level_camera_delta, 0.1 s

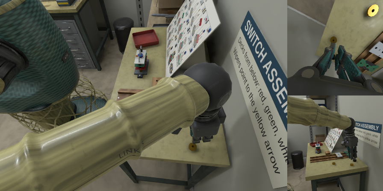R 128 452 182, 17 99 1, -5 0 100, 11. Camera 521, -7 80 60, 100 8 0

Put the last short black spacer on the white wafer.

R463471517500500501497
